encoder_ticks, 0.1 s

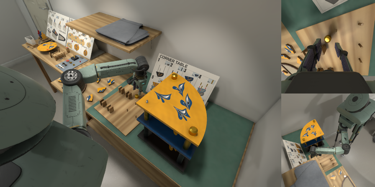R joints -47 105 90 95 -93 -91 -12, 786 29 883, 12 17 -98, -56 -80 -21, 42. Torso joints 612. Base. Camera 116 -299 1604, 64 29 -71, 41 -91 0
1513,3243,3074,3125,985,1010,1907,42,612,0,0,2048

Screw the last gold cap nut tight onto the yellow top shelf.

1504,3230,3072,3129,995,1027,1932,42,611,0,0,2048
